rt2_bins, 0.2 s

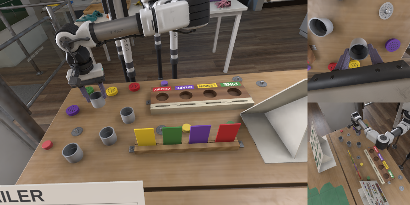R 515 -379 89, -1 0 -100, -13 -99 0, 49. Base. Camera 1045 -323 478, -70 22 -68, 38 92 -9

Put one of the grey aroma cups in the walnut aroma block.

0 136 161 136 129 128 127 176 128 128 128
